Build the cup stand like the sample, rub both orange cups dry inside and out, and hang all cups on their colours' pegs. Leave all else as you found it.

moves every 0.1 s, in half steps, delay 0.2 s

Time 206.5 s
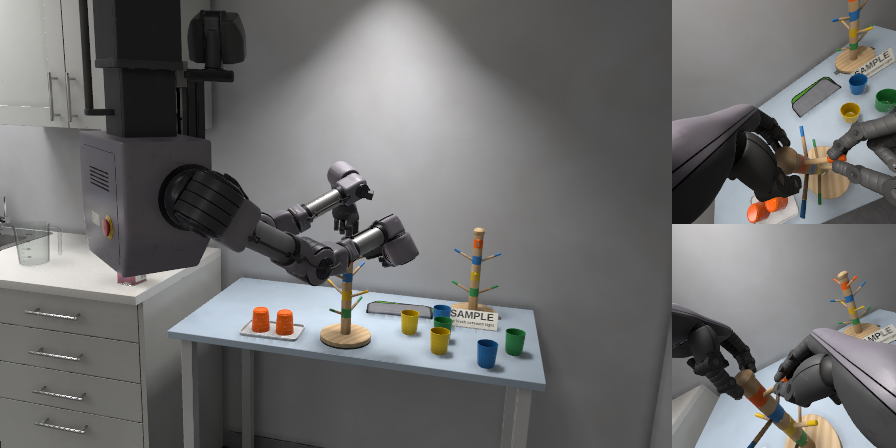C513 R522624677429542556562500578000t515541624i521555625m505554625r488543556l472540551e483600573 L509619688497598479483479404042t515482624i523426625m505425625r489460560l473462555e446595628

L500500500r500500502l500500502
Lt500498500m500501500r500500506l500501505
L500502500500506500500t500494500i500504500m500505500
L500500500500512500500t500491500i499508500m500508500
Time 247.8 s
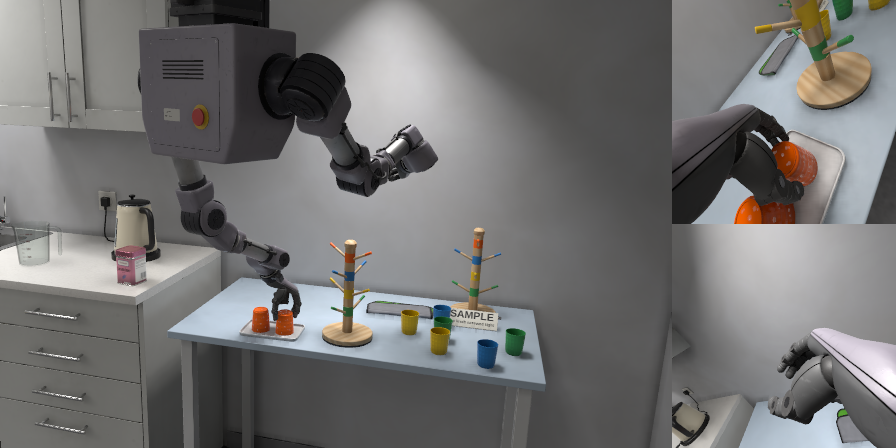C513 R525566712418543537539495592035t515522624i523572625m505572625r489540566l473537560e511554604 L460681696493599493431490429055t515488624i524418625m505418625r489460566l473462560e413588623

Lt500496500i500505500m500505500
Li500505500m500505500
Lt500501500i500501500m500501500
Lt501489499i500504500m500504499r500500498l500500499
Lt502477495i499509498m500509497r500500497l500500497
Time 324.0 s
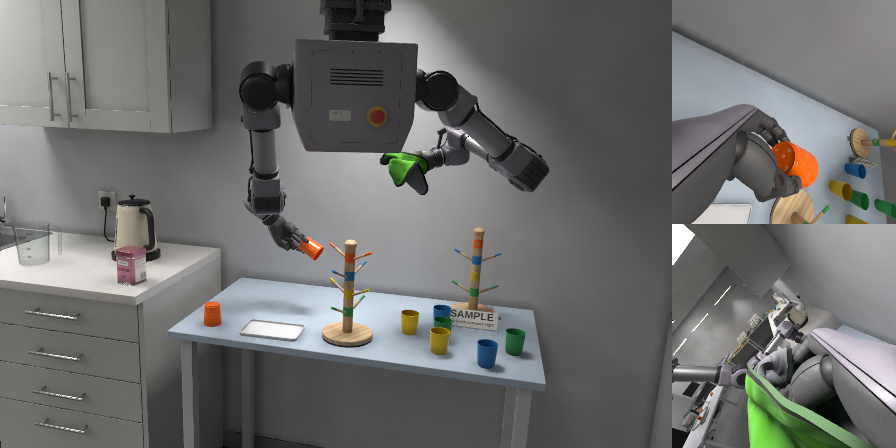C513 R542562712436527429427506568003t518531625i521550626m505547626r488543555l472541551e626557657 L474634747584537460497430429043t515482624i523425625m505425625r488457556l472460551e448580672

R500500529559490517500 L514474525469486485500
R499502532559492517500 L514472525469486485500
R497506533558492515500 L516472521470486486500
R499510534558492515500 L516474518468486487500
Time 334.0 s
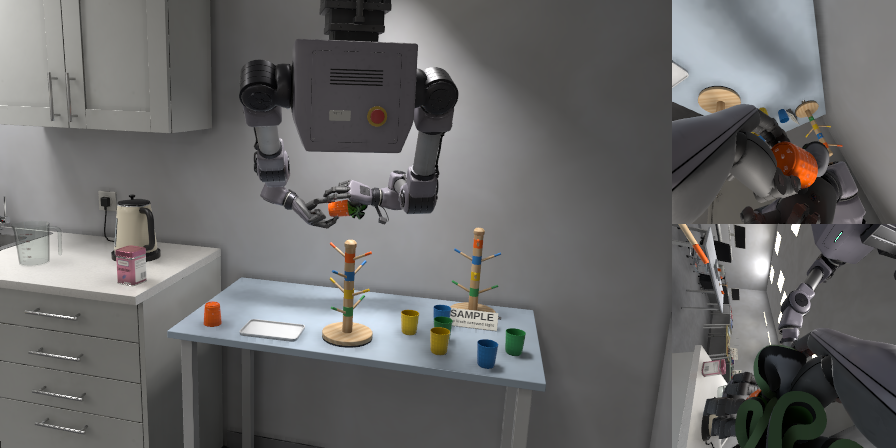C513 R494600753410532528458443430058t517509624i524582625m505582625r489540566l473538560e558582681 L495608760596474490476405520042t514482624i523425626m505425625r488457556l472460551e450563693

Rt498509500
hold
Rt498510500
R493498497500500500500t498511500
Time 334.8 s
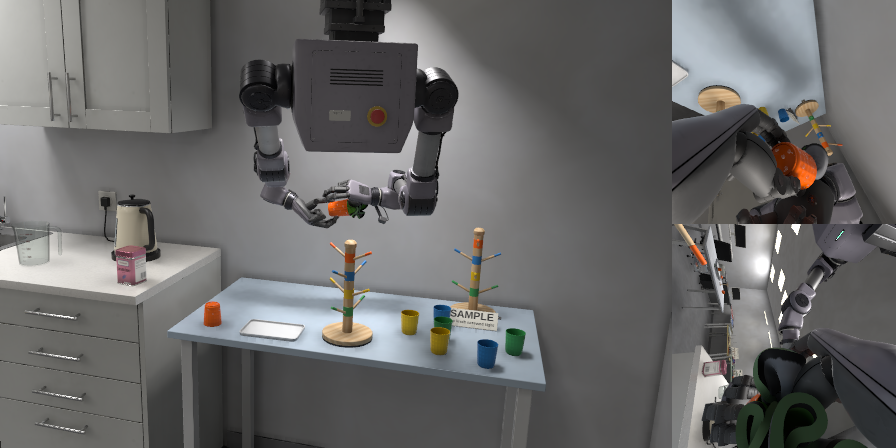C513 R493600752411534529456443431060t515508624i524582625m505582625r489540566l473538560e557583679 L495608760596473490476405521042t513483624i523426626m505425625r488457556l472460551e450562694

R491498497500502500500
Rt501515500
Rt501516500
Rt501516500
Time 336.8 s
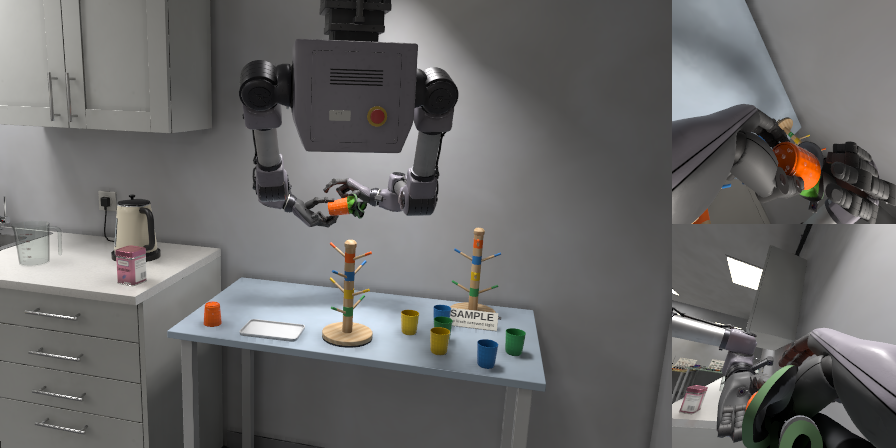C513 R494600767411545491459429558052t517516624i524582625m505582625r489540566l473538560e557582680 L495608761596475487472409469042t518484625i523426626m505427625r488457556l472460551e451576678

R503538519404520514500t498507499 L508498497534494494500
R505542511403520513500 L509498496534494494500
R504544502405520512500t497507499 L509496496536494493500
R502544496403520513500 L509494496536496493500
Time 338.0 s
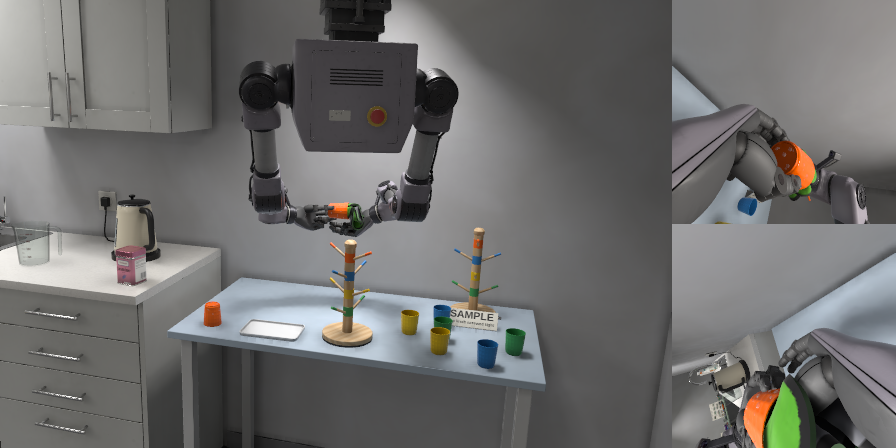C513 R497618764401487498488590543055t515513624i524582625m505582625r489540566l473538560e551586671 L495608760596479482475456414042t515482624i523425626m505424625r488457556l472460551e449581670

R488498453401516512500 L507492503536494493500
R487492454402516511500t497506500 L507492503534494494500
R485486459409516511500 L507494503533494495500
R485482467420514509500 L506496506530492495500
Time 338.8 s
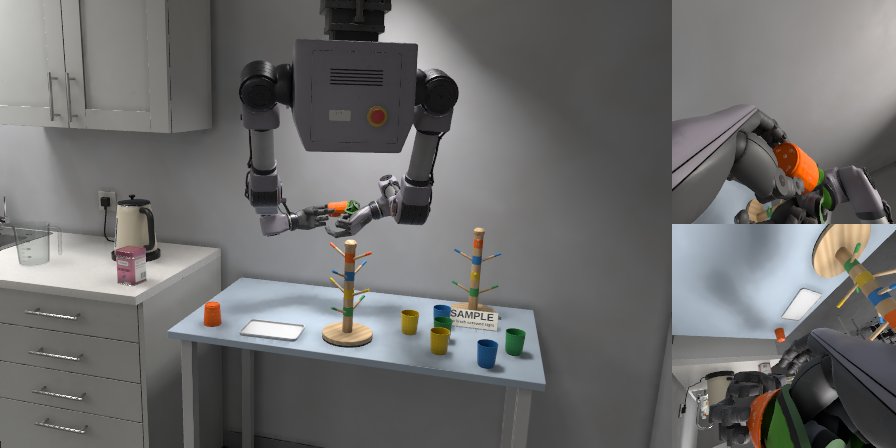C513 R495615751407493535470571436057t515511625i524582625m505582625r489540566l473538560e551587669 L495608759596481479478498402042t517486625i523428626m505429625r488457556l472460551e446578676

R492498495
hold
Rt496508500
R497500495502500499500
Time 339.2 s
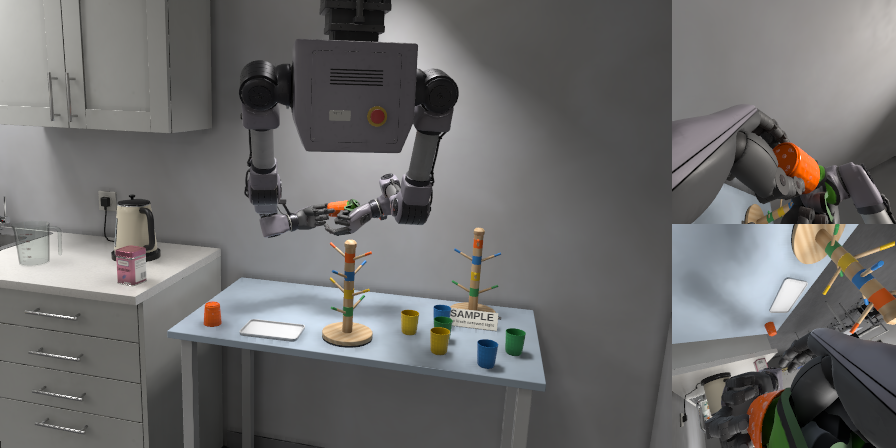C513 R495614751407495537469565431057t515510624i524582625m505582625r489540566l473538560e551586669 L495607759596481478478501402042t518486625i523428626m505429625r488457556l472460551e446577677

R502500496506500498500 L508498505500496500500
R509500496508500497500t496509499 L508498505498496501500
R514500496511500498500
R518502498515498497500 L502500506496498501500
R521504499519498497500 L500500507494498502500t501464491i499514496m500513495
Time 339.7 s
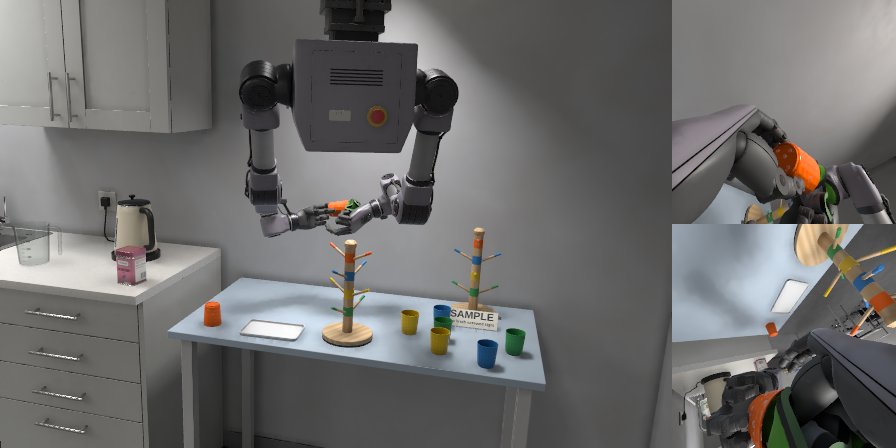C513 R496614751407494536470568433055t515512624i524582625m505582625r489540566l473538560e553587669 L496607759596481479478500402042t517486625i523428626m505429625r488457556l472460551e446578675

R523508502530496495500t495506500 L498500508489498502500
R520512506543494493500t495505500 L499500506485500503500
R519516514559492492500 L498500504478502503500
R514518525576488491500t496503499 L499500506473502503500
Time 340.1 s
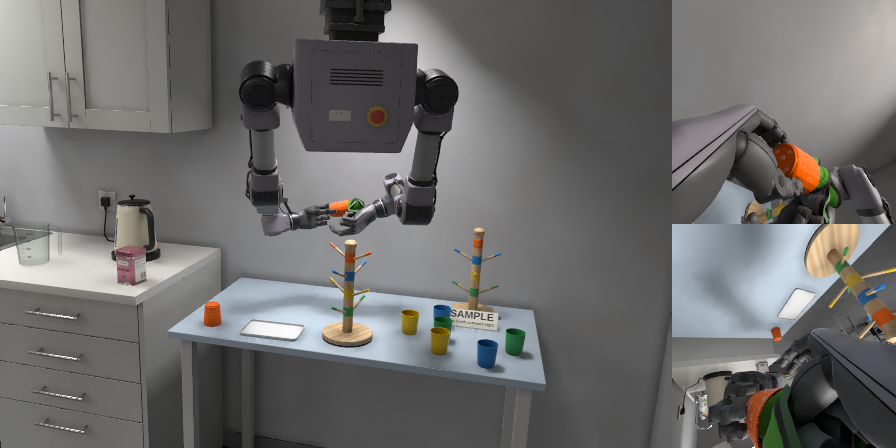C513 R500615752405490531474579444053t515514624i524582625m505582625r489540566l473538560e555587668 L496608759596480479478494403042t514486624i523429625m505429625r488457556l472460551e447579674

R511516531589486487500 L501500504469502504500
R507510536594486487500t498502499 L501498504467504505500
R505504537597484487500t499502500 L501498502464504504500
R505498540597484487500t499502500 L501500502464504504500
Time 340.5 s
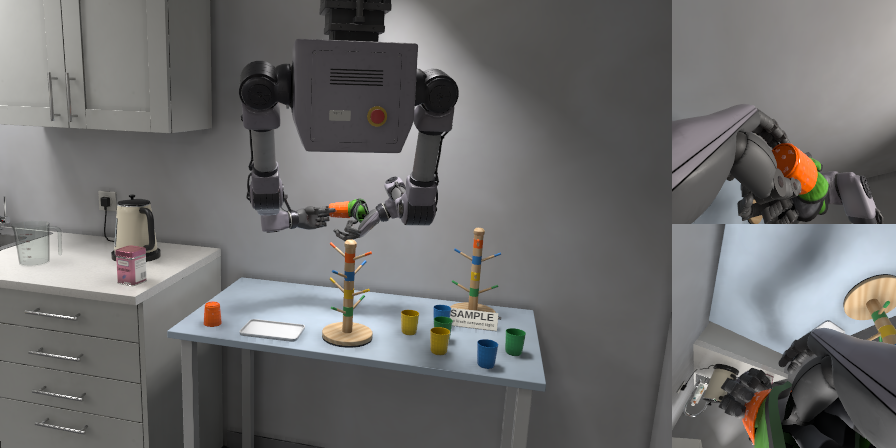C513 R502617757402484515482598492054t513514624i524582625m505582625r489540566l473538560e555587669 L496608760596479480475475406042t513485624i523428625m505428625r488457556l472460551e448580671

R505492540597486487500t500502500 L503500501467506505500
R503484538598484486500 L501498502467506505500
R502478532597484487500t501503500 L500498500464506504500i499516496m500516495
R501472531597484487500t501503500 L500498500464506504500
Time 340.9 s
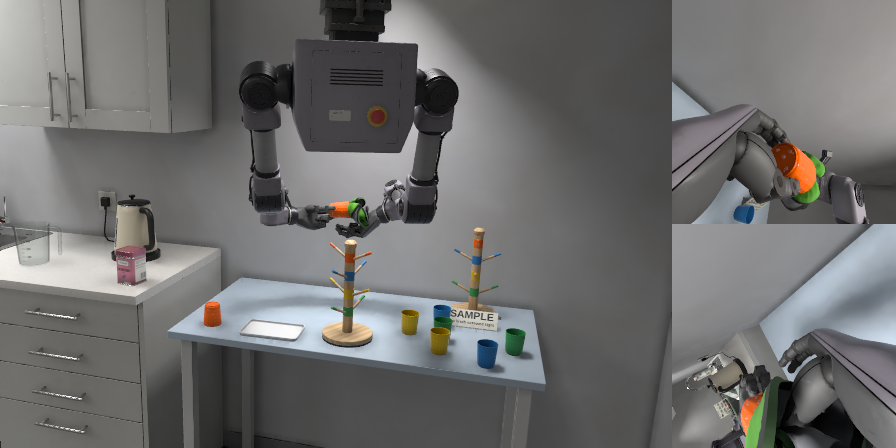C513 R503616764401489493487583554056t512511624i524582625m505582625r489540566l473538560e556586672 L496608760596478482473453416042t512484624i523427625m505426625r488457556l472460551e450581670

R497466525597486487500t502504500 L502498499466506503500
R496464519597484487500 L502498499466506503500
R496462512597484487500 L503500498466508503500
R494458506595484488500t500506500 L502500499466508503500
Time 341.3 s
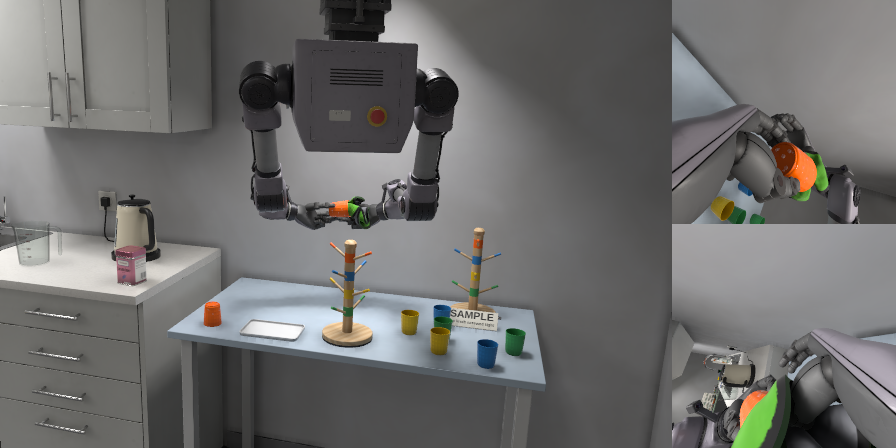C513 R502610769402508479483531593058t515509624i524582625m505582625r489540566l473538560e558584675 L496608760596476484472432432042t513484624i523427625m505426625r488457556l472460551e451580671

R493458497598484489500 L502500499466508503500
R492460491599482488500t500507500 L501500497467508505500
R492464484598482489500t499506500 L503500498467508505500
R493464478596482490500 L502500499466508503500
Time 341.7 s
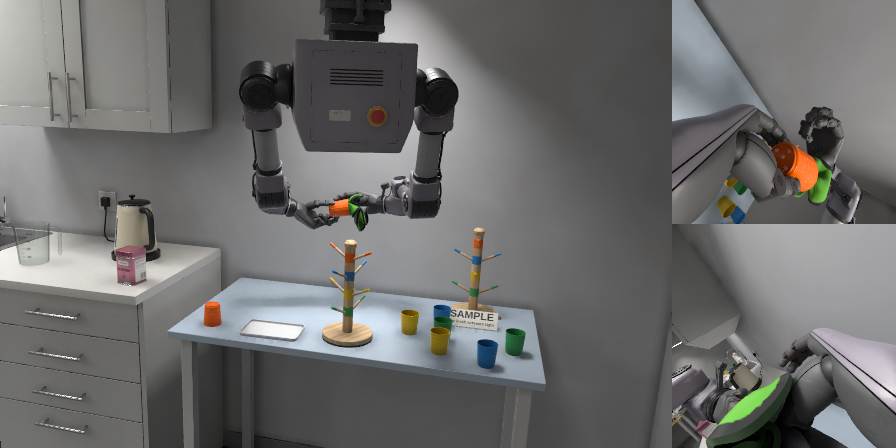C513 R501603769407531481471468590057t516511624i524582625m505582625r489540566l473538560e561583678 L496608760596475486471417452042t513484624i523427625m505426625r488457556l472460551e451578675

R493470471596482490500 L502502499466506503500
R493476467598482489500 L499502498466506506500
R492482462598482489500 L501502497466508506500
R494488461595482488500 L500500500467508505500
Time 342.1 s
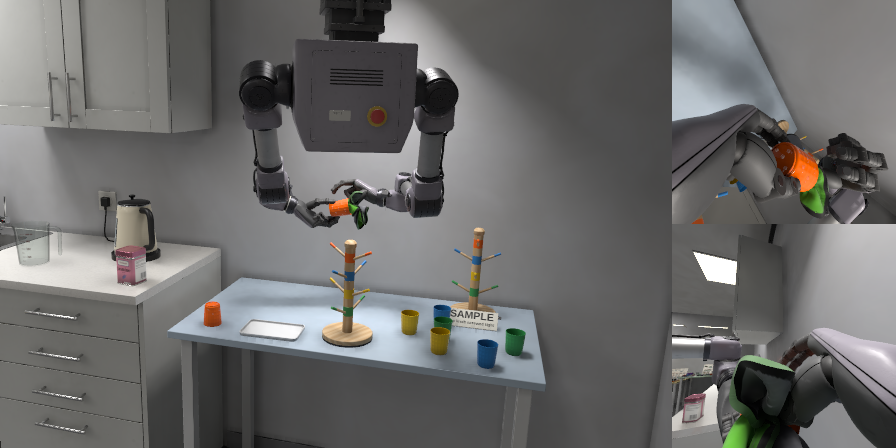C513 R500598765412547497457422546055t515512624i524582625m505582625r489540566l473538560e562583678 L496608760596474488472408474042t513484624i523427625m505426625r488457556l472460551e451575680

R493494459598482489500 L500500500467506505500
R494502458596482490500 L500500500467506505500
R495508460589482490500 L502500499467506505500
R498512468579484489500 L503500501472506504500
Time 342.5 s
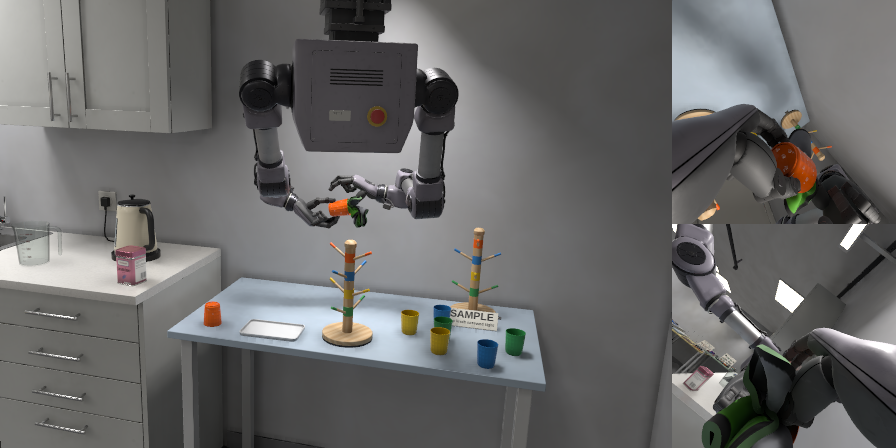C513 R499596758415548520448416482056t514512624i524582625m505582625r489540566l473538560e562584676 L496608760596474489474404499042t513484624i523427625m505426625r488457556l472460551e451570686

R499512477562488493500t501504500 L501500502479504504500
R499512484544490495500 L501500502485502503500
R500508488524494496500 L501500502491500501500
R499504496511498498500
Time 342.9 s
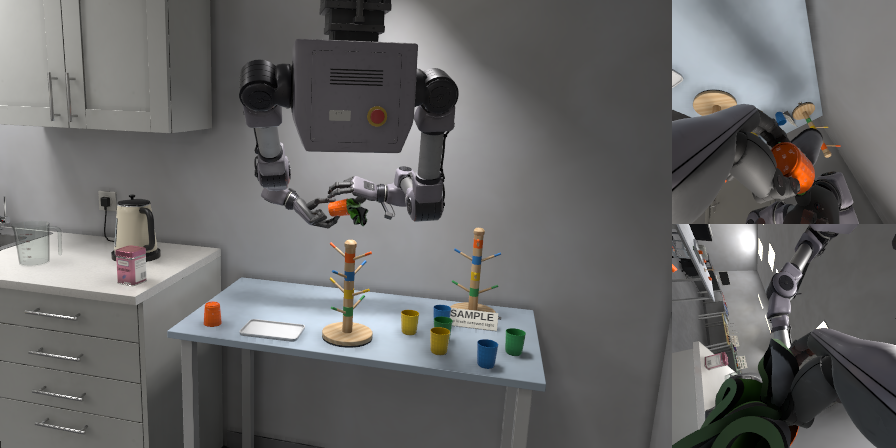C513 R498598752415539535448441439056t514511625i524582625m505582625r489540566l473538560e562585674 L496608760596475491477404518042t512484624i523427626m505426625r488457556l472460551e451565691

hold
R499500498
hold
R499500498t501505500 Lt507466491
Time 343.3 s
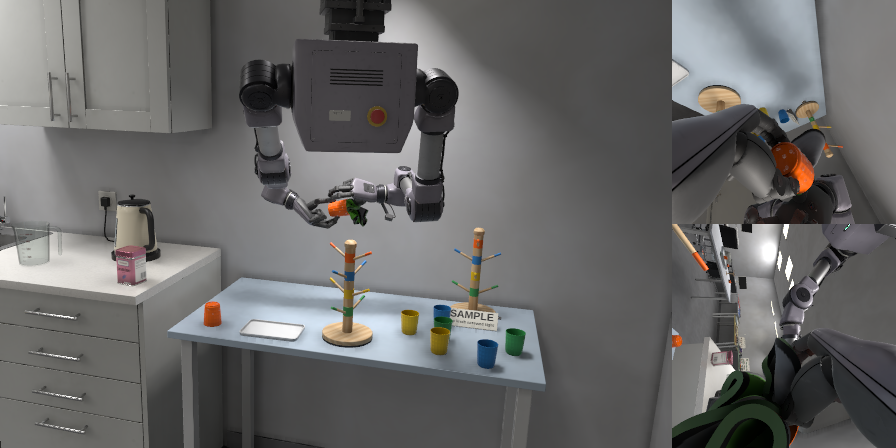C513 R498599751415538537448447433056t514511625i524582625m505582625r489540566l473538560e561585673 L496608760596475491477405521042t512484624i523427626m505426625r488457556l472460551e450564692

R497500499
R493500500
R488500500t502505500
R484502501
R483502499
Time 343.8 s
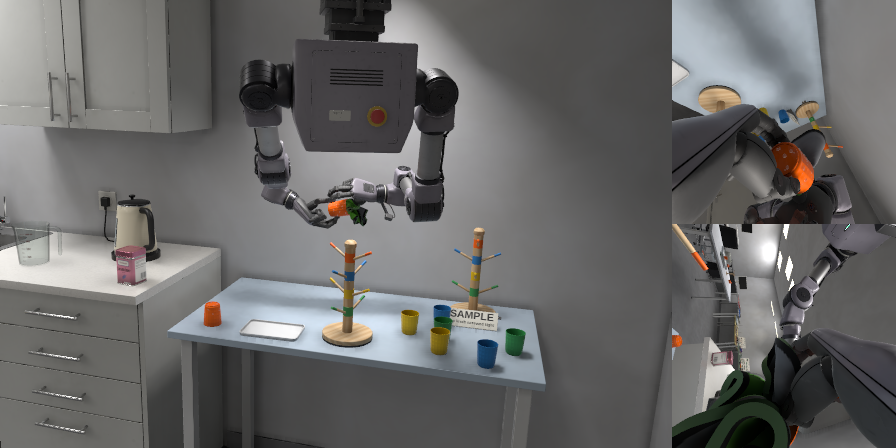C513 R498599751415538537448447433057t515511625i524582625m505582625r489540566l473538560e561585674 L496608760596475491477405521042t513484624i523427626m505426625r488457556l472460551e450564692

R483502499
R483500499
R484500501t500507499
R486500500t500508499
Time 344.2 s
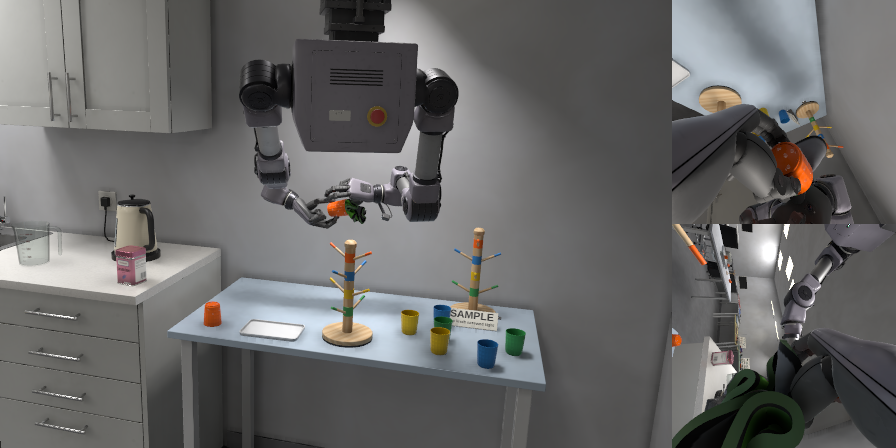C513 R495599752415538537447447433058t516509625i524582625m505582625r489540566l473538560e558585674 L496608760596475491477405521042t513484624i523427625m505426624r488457556l472460551e450564692

R488502500t500510499
hold
Rt500511500
R494498499t500512500
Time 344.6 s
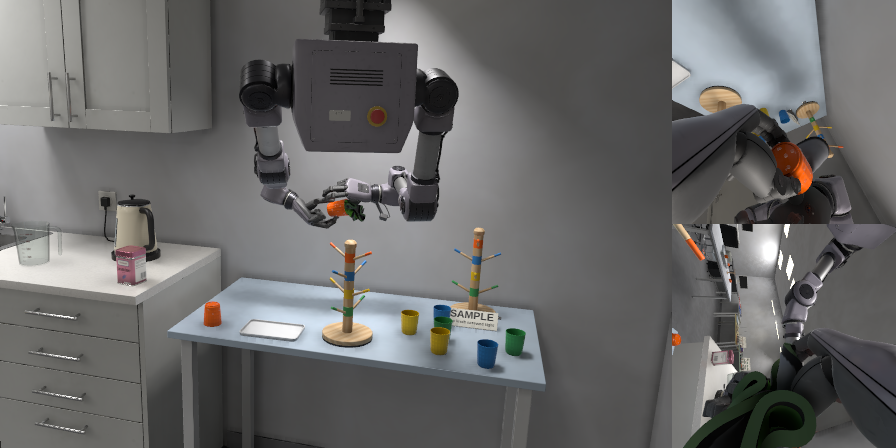C513 R493599752415538537447447434060t515508624i524582625m505582625r489540566l473538560e557585674 L495608760596475491477405521042t513484625i523427625m505427624r488457556l472460551e450564692

hold
Rt500513500
R494498499495500503500t500514500 L508498502
R495494503484502505500 L508498502506498498500
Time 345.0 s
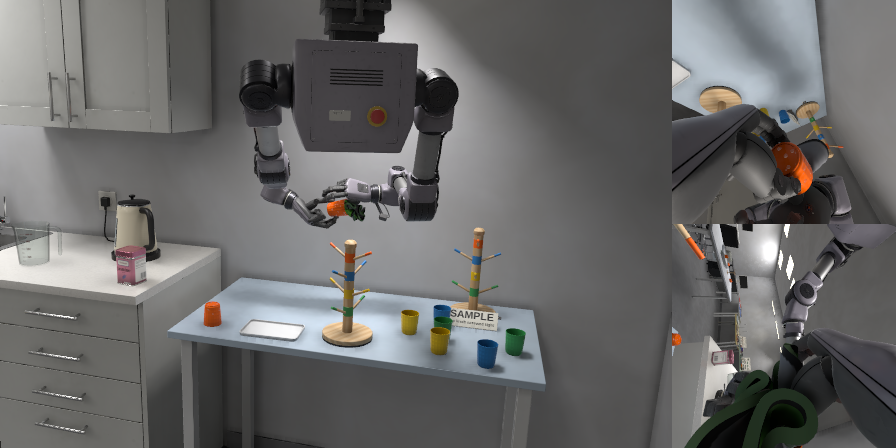C513 R493599752415538537447447434059t515508624i524582625m505582625r489540566l473538560e557585674 L495608760596475491477405521042t513484625i523427625m505427624r488457556l472460551e450564692

R495492510471504507500t500514500 L508498502511498498500
R495486518455508508500t500514500 L509498503518496498500
R494484528437510510500t500514500 L508498505524494496500
R496484534422514512500 L507500500528494496500
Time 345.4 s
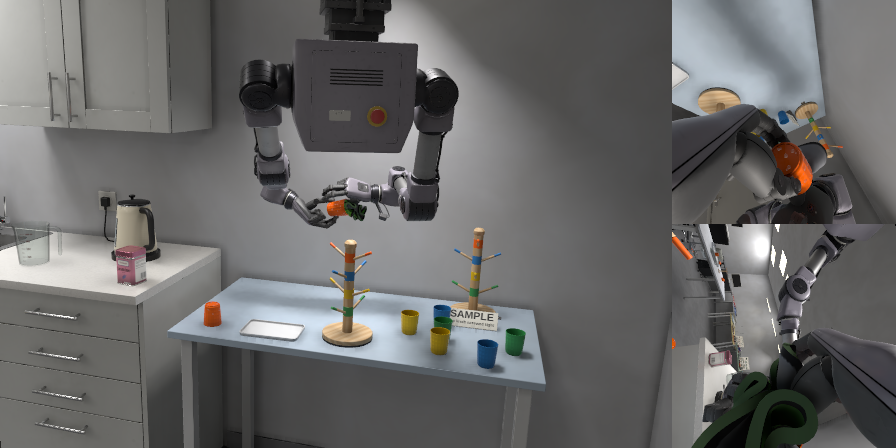C513 R493599753415542534447438443057t515510624i524582625m505582625r489540566l473538560e558585675 L495608760596475490477404516042t514485625i523428625m505427624r488457556l472460551e450566690

R497486540412516515500 L506500501532492494500
R500492543406518516500 L506500501534492494500
R501500545404518514500 L504502499536492496500
R503506546402518514500t500510499 L506502498536494496500
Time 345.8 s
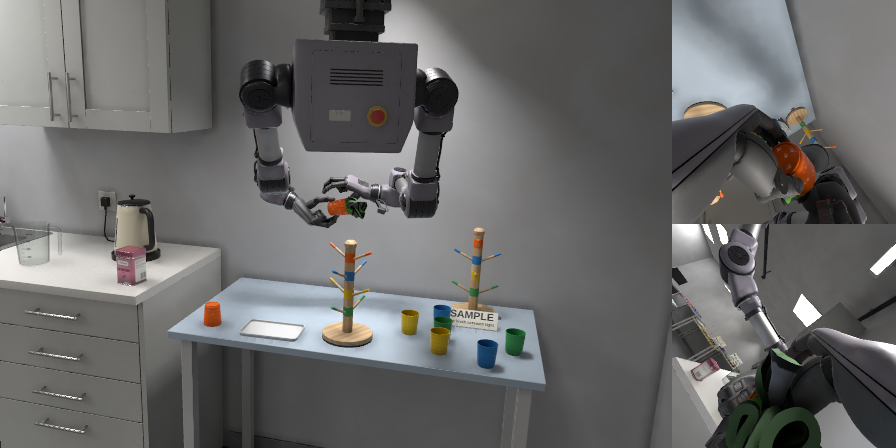C513 R494597759415550516448415490054t515513625i524582625m505582625r489540566l473538560e558583679 L496607760596474489474404496042t517485625i523428625m505428624r488457556l472460551e451572684

R504514543402520514500 L506502498537494495500
R506520539403520513500t499507499 L506500498537494495500
R506528534402520514500t499506499 L505502497536492496500
R506534527403520513500t498505499 L505500497536494496500
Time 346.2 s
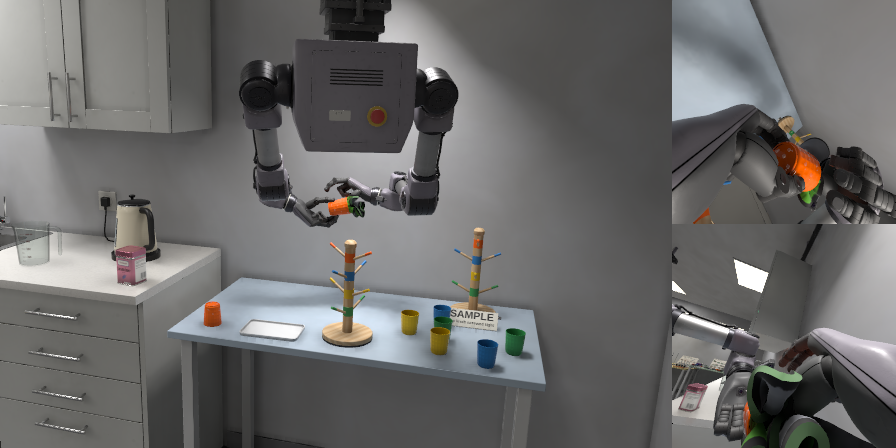C513 R495599767411545494458426553052t516515625i524582625m505582625r489540566l473538560e558582681 L496607761596474487471408472042t519485625i523427625m505428625r488457556l472460551e451576679

R507540522401520512500 L505500497537494495500
R507542515403520513500t498505499 L505498497537494495500
R507546507402520514500t497505499 L505496497537494495500
R507546496403518513500t497505499 L505494497537494495500
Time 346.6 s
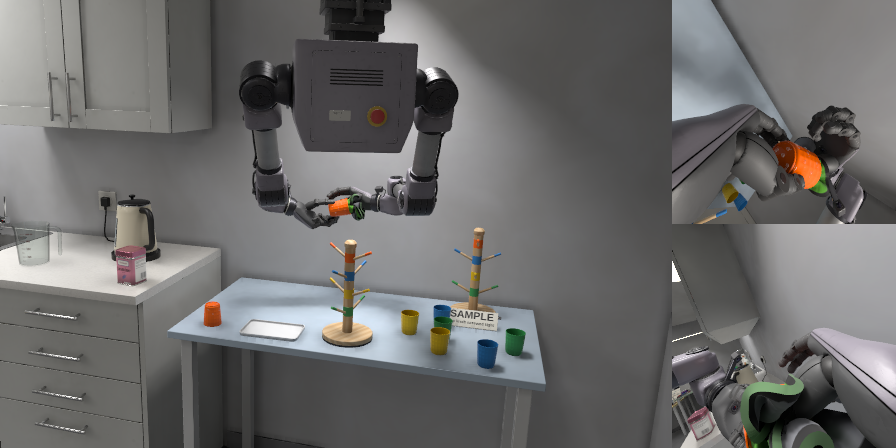C513 R496605771406528479472476593054t516513625i524582625m505582625r489540566l473538560e556583679 L496608761596475486471418450042t519483625i523425625m505426625r488457556l472460551e451579674

R505546490401518512500 L506492498539494494500
R502544482403518513500t497505500 L508490497538496492500
R501542476402520514500 L507490500538496492500
R498536468403520513500t497505500 L509490499538496492500
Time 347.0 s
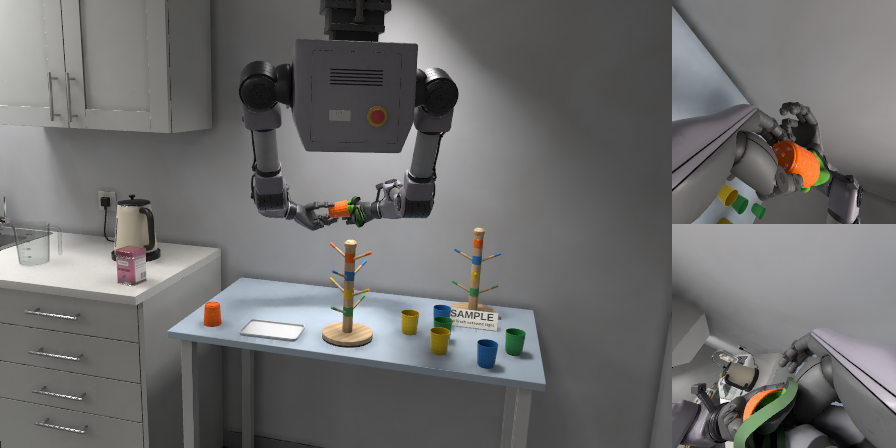C513 R498613769402505480483539590055t516512624i524582625m505582625r489540566l473538560e554584676 L495609760596477484473434430042t517482625i523424625m505425625r488457556l472460551e450581671

R495530463401518512500t497505500 L509490499538496492500
R493522459402516514500 L507490500538496492500
R492516455401518512500t497504500 L506490501538494492500
R491508453401518512500 L506492501538494492500
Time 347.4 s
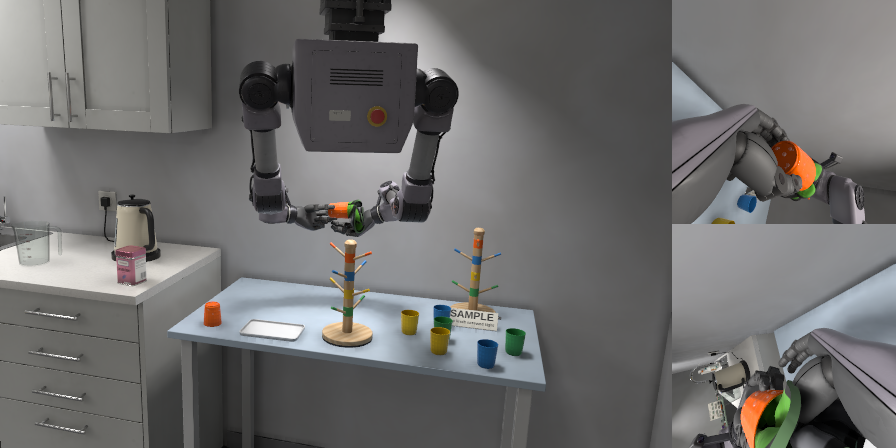C513 R498618764401488496488587548055t515513624i524582625m505582625r489540566l473538560e552586671 L496608760596479482474454415042t516483625i523425625m505425625r488457556l472460551e449581670

R491502453401516512500t496503500 L506494501536494493500
R491492456402516514500 L503492505537494495500
R488484460408516512500t495503500 L503494505534492494500
R489480464416514510500 L502496503533492495500
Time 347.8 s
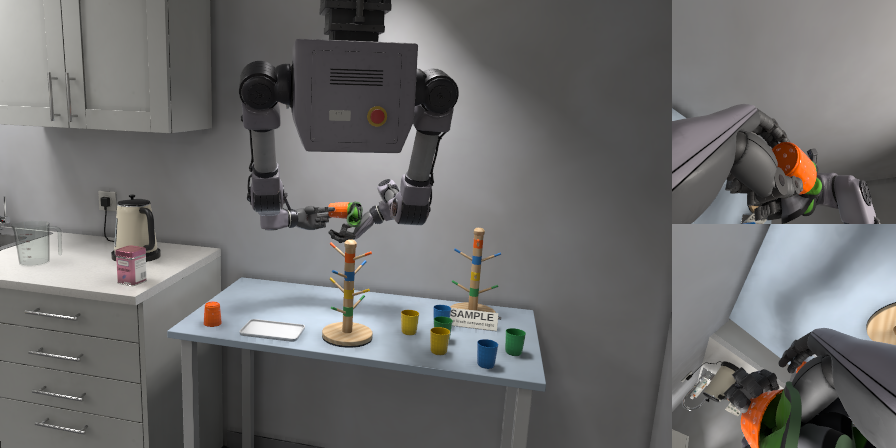C513 R497618756403484519481597483055t516512624i524582625m505582625r489540566l473538560e551587668 L496608760596479480475477406042t516485625i523428625m505428624r488457556l472460551e447580672

R489482472431512507500 L503496505527492497500
R491484482448510505500 L504498507521494499500
R492490488469506504500 L503500505513494498500
R495494492484502501500t494505500
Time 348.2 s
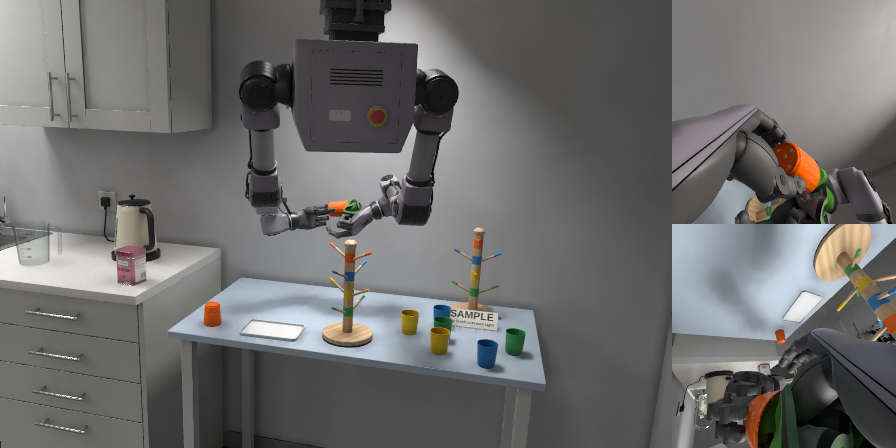C513 R496615751407493535471572437057t516510625i524582625m505582625r489540566l473538560e552587668 L496607759596480479478497402042t519486625i523429625m505430625r488457556l472460551e446578676

L503500505503496501500
hold
R495498496500502500500t494506499
hold
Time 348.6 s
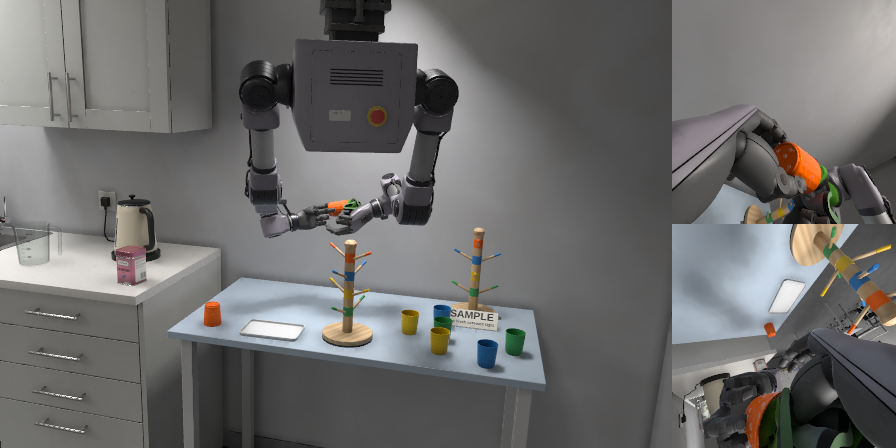C513 R496614750407495536470565430057t516510625i524582625m505582625r489540566l473538560e552587668 L496607759596480478478501402042t520486625i523429625m505430625r488457556l472460551e446577676

Rt493506499
R496500498
hold
hold
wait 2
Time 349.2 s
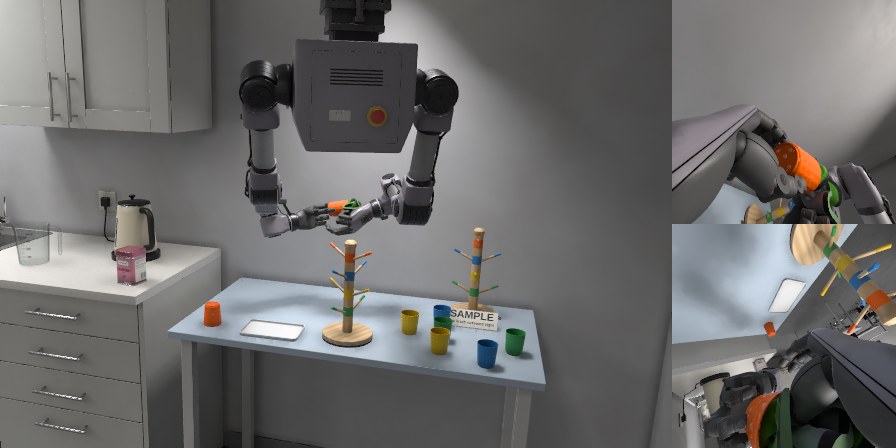C513 R496614750407495536469565430056t515511624i524582625m505582625r489540566l473538560e552587668 L496607759596480478478501402042t520486625i523429625m505430625r488457556l472460551e446577676

Rt493506499
Rt497502500i500498500m500498500
R499498498499498496500t499501500i500495500m500495500
R502496499498494494500
R505494504499492491500t499501500i500495500m500495500
R506492506498492489500t498501500i500495500m500495500
R507492507497492488500i500495500m500495500 L502500503
R507492507495490489500i500495500m500495500
